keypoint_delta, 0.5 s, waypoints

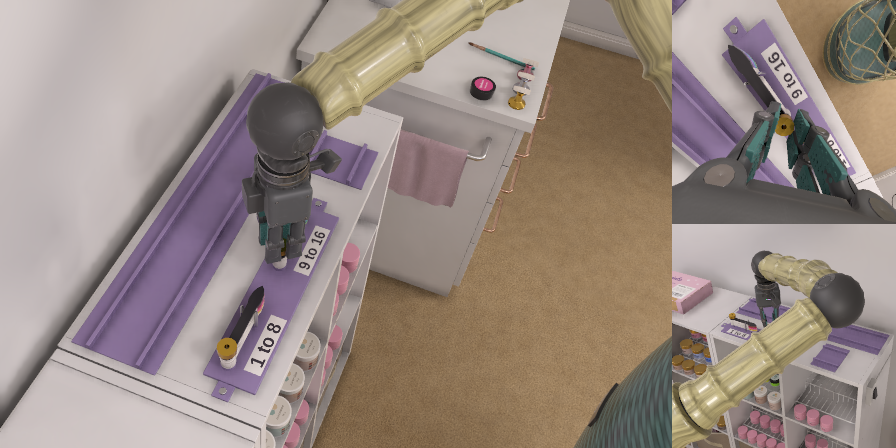R -9 798 571, 0 100 -1, 32 -1 -95, 21. Camera 862, 7 79 60, 100 -9 0

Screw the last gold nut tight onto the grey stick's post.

R499500500529500477475501524
